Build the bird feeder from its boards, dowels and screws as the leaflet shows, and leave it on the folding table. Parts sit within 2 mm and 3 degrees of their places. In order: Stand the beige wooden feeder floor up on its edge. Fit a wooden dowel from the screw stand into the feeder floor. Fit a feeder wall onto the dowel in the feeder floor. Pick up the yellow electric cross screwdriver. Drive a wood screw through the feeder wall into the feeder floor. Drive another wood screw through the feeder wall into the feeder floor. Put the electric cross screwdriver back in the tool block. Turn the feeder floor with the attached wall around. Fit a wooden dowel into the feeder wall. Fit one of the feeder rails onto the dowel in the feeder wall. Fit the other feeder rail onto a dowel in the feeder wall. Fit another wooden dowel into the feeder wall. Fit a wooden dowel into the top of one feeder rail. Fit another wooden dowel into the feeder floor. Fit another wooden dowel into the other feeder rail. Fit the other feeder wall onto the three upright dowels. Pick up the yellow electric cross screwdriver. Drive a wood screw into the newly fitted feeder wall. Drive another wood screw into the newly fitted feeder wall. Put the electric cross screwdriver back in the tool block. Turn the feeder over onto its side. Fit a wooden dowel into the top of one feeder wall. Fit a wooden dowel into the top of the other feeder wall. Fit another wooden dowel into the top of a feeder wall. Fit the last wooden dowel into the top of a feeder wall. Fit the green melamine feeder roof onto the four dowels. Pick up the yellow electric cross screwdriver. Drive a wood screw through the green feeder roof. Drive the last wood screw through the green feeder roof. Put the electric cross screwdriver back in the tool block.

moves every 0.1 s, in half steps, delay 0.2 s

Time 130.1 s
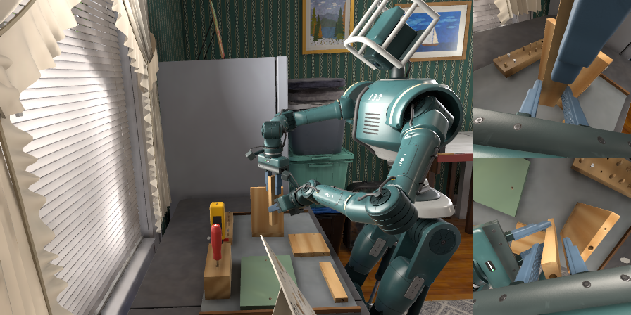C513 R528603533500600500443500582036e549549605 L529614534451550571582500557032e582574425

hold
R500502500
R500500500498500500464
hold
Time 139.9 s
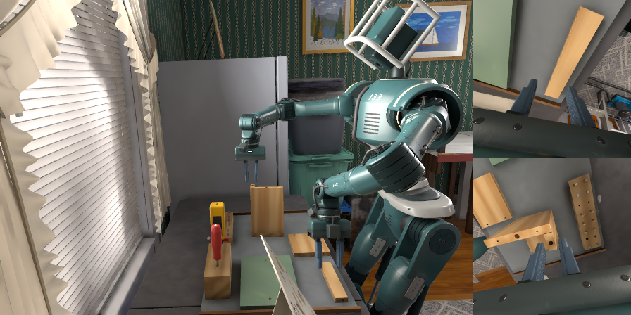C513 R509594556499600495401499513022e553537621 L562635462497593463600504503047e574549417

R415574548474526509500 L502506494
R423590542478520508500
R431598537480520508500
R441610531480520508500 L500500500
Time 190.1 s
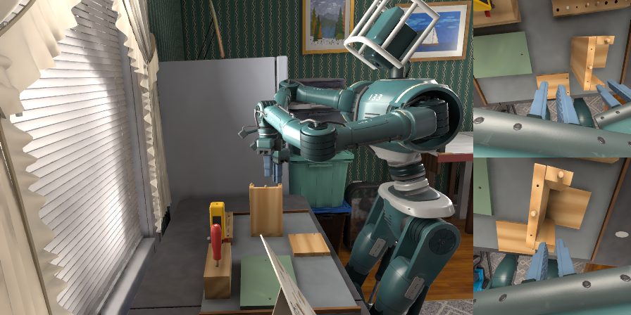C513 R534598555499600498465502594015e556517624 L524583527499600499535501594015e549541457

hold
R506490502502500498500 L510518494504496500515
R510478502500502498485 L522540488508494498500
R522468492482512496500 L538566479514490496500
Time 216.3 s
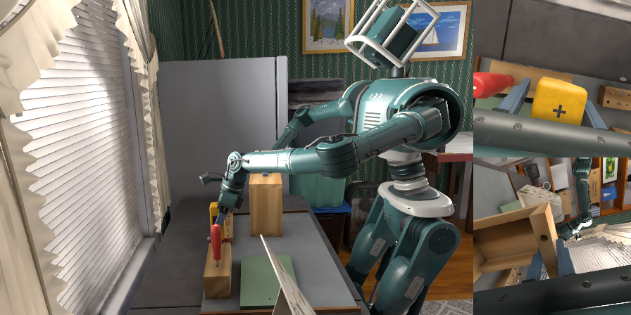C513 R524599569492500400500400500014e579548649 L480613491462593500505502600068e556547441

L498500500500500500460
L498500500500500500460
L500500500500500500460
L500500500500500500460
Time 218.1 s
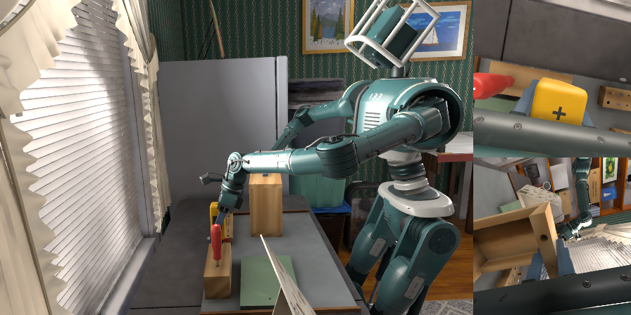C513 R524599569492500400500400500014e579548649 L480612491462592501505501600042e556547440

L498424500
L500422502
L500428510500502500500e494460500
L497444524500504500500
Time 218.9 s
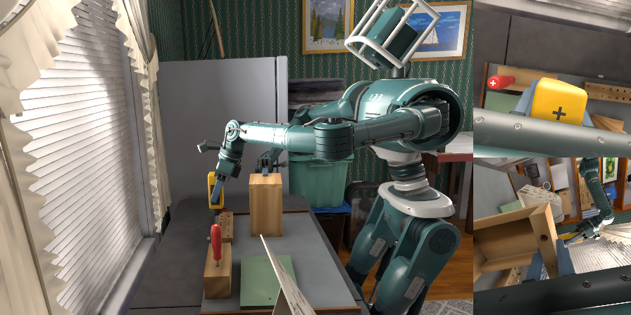C513 R524599569492500400500400500014e579549650 L479591503462593503512501599042e552538446

L493514626500518500500e480504602
L495516626502520500500e486506606
L495520618500518502500e494508606
L498524606500516502500e502512600
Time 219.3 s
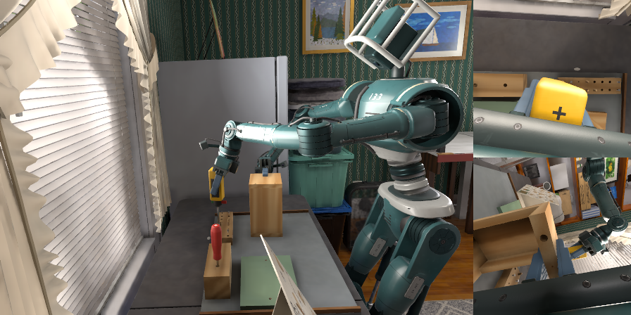C513 R524599569492500400500400500014e579548649 L478595530464593508525501597042e547540468

L499526566e505512566
L499524524502504500500e503512524
L498516500
L498506498
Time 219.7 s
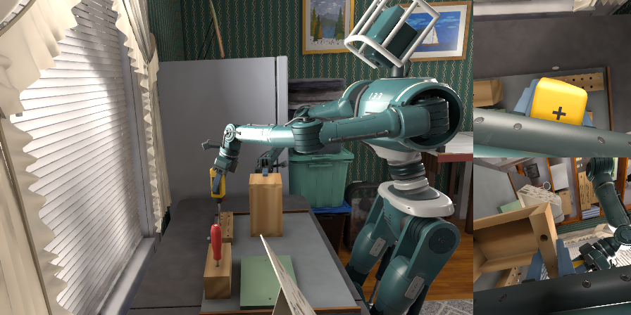C513 R524599569492500400500400500014e579548649 L478600545464593511532501595042e548542482

hold
hold
L500502500
L500508500498500500500
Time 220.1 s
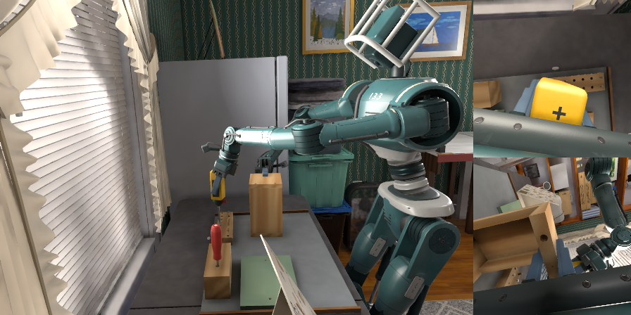C513 R524599569492500400500400500014e579548649 L478601544464593511532501595042e548543482

L500510500
L500510500
L500510498
L500512500
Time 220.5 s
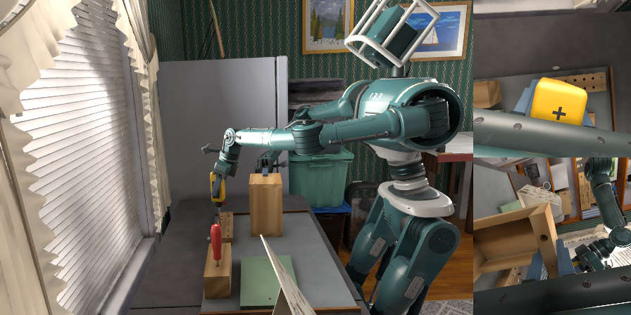C513 R524599569492500400500400500014e579548649 L478603545464593511532502595042e548543483

L500510500
L500506500
L498506500
L496506500
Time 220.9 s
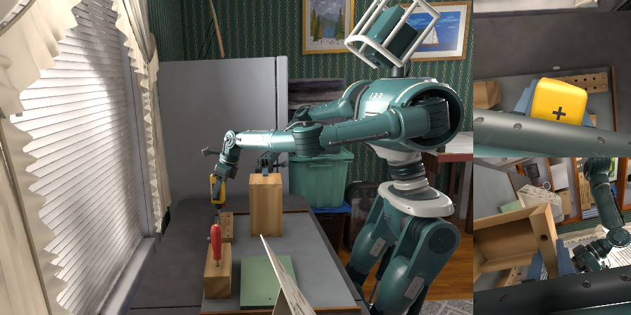C513 R524599569491500400500400500014e579548649 L478604544464593511532502595042e549545483

hold
L500506500
hold
hold
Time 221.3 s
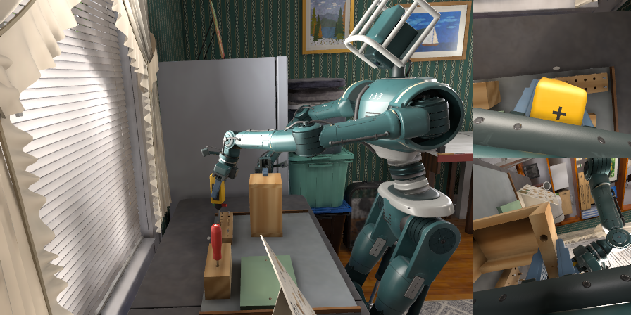C513 R524599569492500400500400500014e579548649 L478605544464593511532502595042e549545484

hold
hold
hold
hold
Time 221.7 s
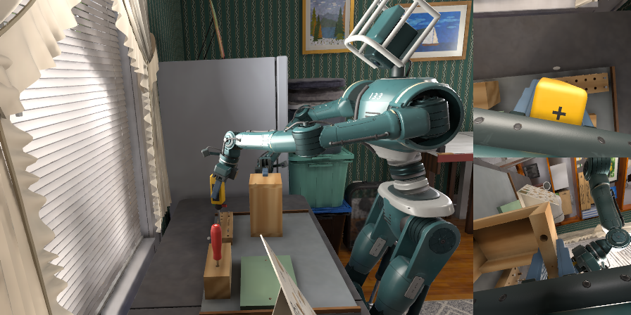C513 R524599569491500400500400500014e579548649 L478605544464593511532502595042e549545484

hold
hold
L500498500
L500492500
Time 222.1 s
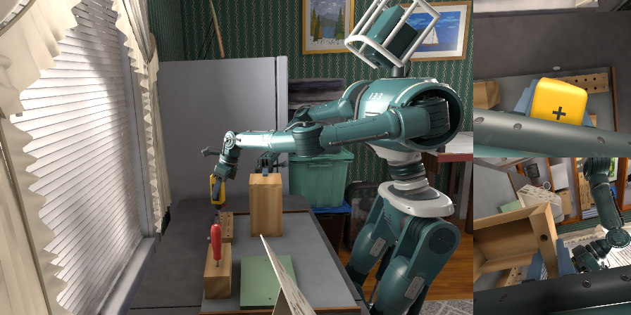C513 R524599569491500400500400500014e579548649 L478605544464593511532502595042e549545484

L498486500
L498480502
L500476502
L500472502
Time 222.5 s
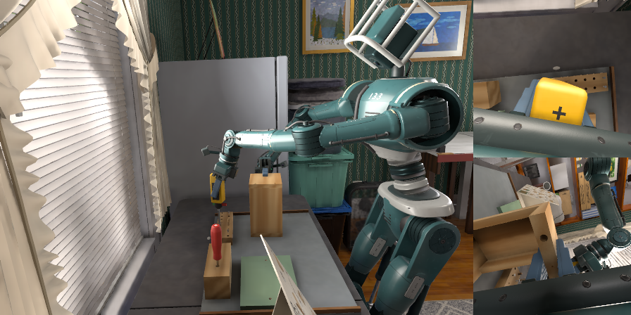C513 R524599569492500400500400500014e579548649 L478603544464593511532502595042e549544483

L500468500
L500466500
L500460500
L502452500
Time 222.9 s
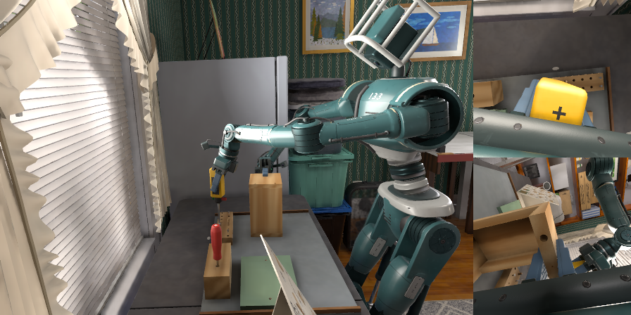C513 R524599569492500400500400500014e579548649 L478597544464593511532502595042e548541483

L514430498500498500500e494462482
L526408497e495446470
L540398493500498500500
L554402493500498500500
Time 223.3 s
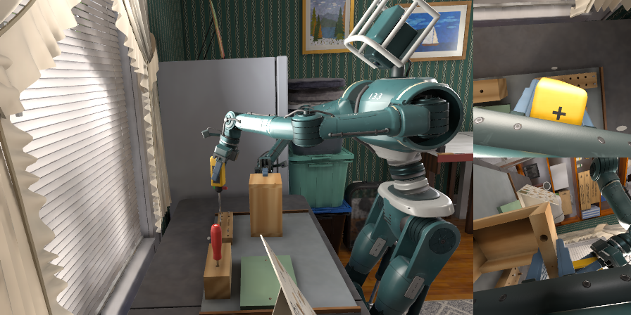C513 R524599569492500400500400500014e579548649 L480586544464593510531502595042e547537481

L566408495
L574414496498498500500
L580422496
L586426498500498498500
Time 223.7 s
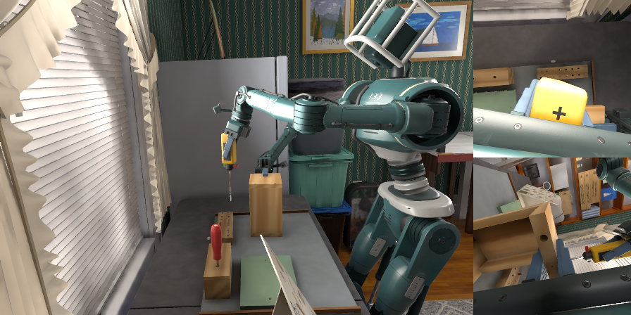C513 R524599569492500400500400500014e579548649 L491566543463592510530502595042e547526472

L592436500500498498500e509460474
L596440502
L602450506500498500500
L600466512500496498500
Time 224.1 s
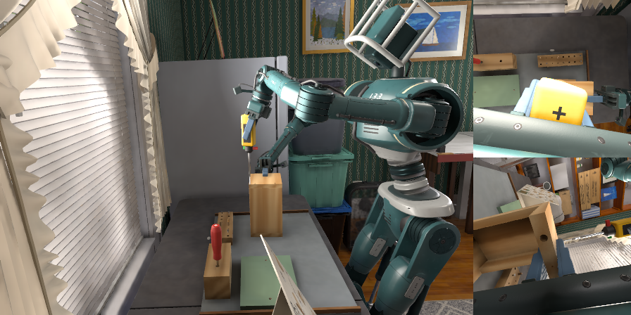C513 R524599569492500400500400500014e579548649 L510551542463592509529502596042e548518466

L581502526
L553534533500498498500
L527542525
L510526510
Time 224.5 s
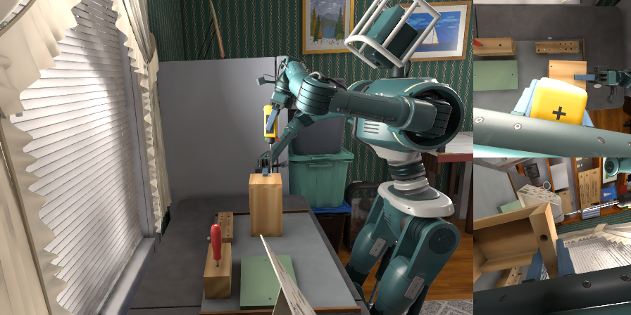C513 R524599569492500400500400500014e579548649 L529548547463592509527501596042e549515468

L502512502500500500500
hold
hold
hold
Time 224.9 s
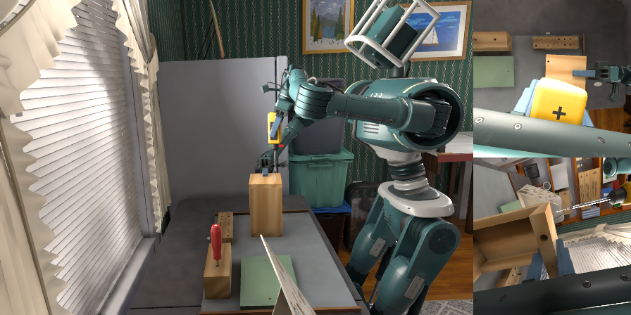C513 R524599569492500400500400500014e579548649 L530552548463592509527501596042e548516469

L498498500
L496500498
L496506498500498498500
L498514500
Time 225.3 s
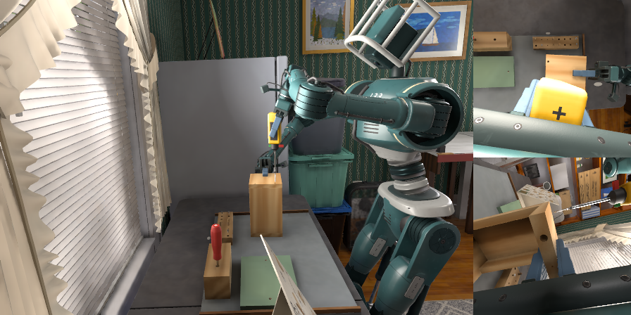C513 R524599569492500400500400500014e579548649 L530552548463592509527501596042e548517469

L500520500
L500522500
L500520500
L500518500
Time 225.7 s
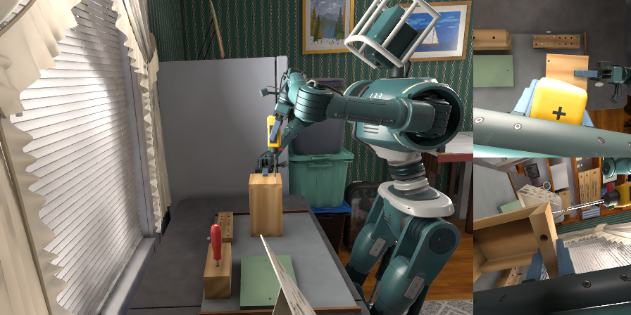C513 R524599569492500400500400500014e579548649 L530556548464593509526501597042e548519469

L500514500
L500512500
L498516500
L498520500e500502496
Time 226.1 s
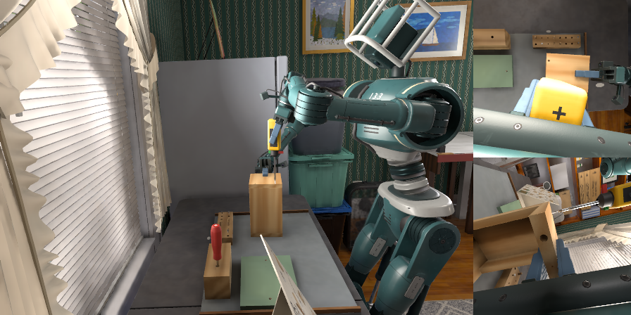C513 R524599569491500400500400500014e579548649 L530558548463593509526501597042e548520468

hold
hold
L498520500498502498500
hold
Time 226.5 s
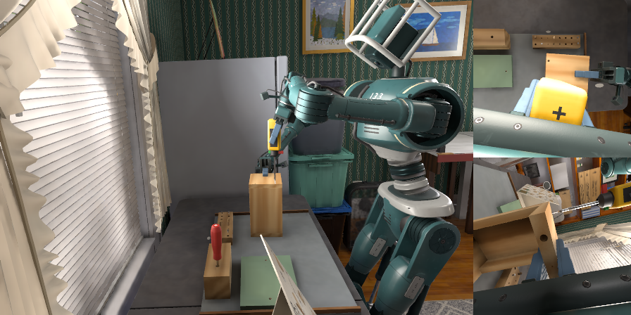C513 R524599569491500400500400499014e579548649 L530558548463592510526500597042e548519468

hold
hold
hold
L498520500
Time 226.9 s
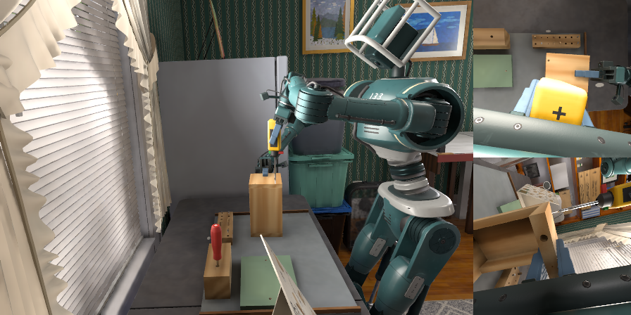C513 R524599569491500400500400500014e579548649 L530558548463593510526500597042e548519468

L498524500
L498526500
L498530500
L496530500
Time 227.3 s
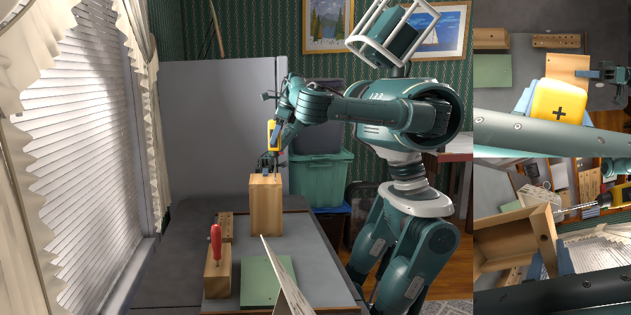C513 R524599569491500400500400499014e579548649 L530559548463593510526500597042e548520468

L496532500
L496532500
hold
L496532500
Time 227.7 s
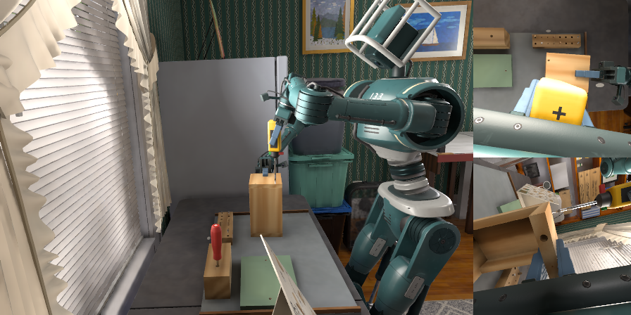C513 R524599569491501400500400499014e579548649 L530559548463593509525500597042e548520468

L496532500
L496532500
L496532500
L496532500
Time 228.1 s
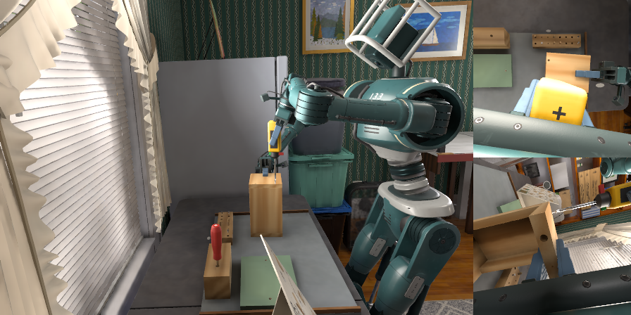C513 R524599569491501400500400499014e579548649 L530560548463593509525500597042e548520468

hold
L498532500
L498532500
L496532500
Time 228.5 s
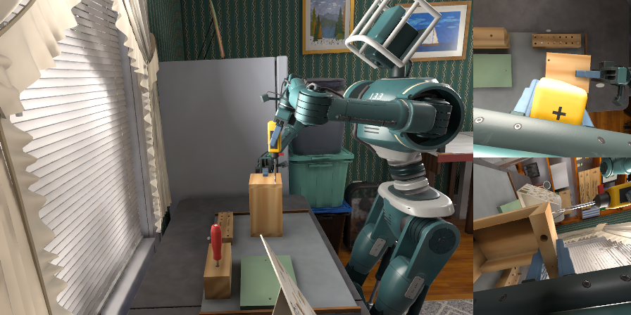C513 R524599569491501400500400499014e579548649 L530560548463593509525500597042e548520468

L496532500
L496532500
L496534500
hold
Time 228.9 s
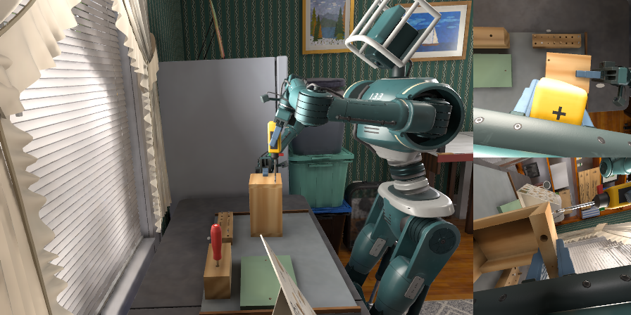C513 R524599569491501400500400499014e579548649 L530560548463592509525500597042e548521468

hold
L498534500
hold
hold
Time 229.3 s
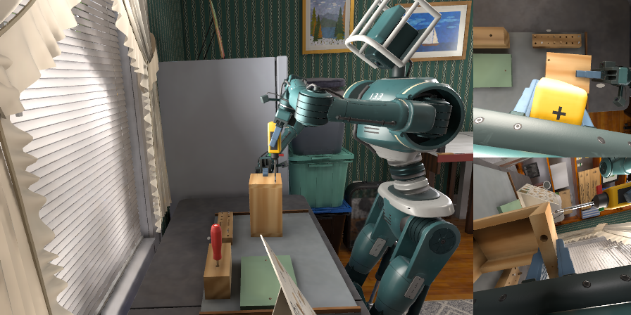C513 R525599569491501400500400499014e579548649 L530561548463592509525500597042e548521468

L496534500
hold
L496534500
hold
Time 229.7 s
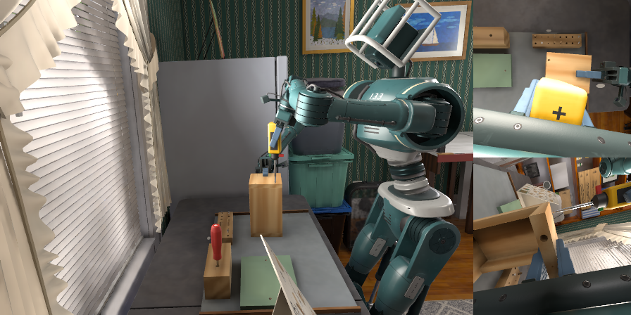C513 R525599569491501400500400499014e579548649 L530561548463592509525500597042e548521468

L496534500
hold
L498534500
L498534500
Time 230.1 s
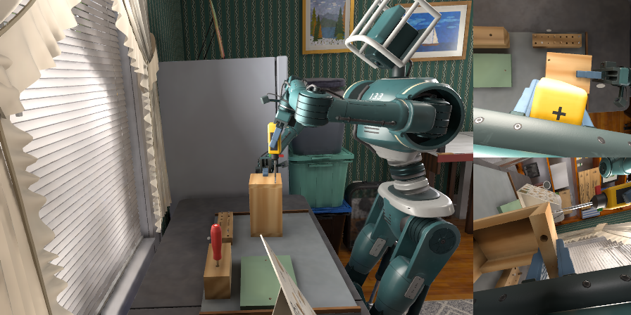C513 R525599569491501400500400499014e579548649 L530561548463592509525500597042e548521468

L498534500
L496534500
L496534500
hold
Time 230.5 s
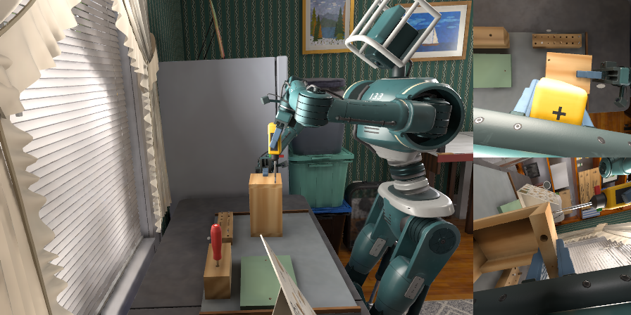C513 R525599569491501400500400499014e579548649 L530562548463592509525500597042e548521468

L498536500
hold
hold
hold
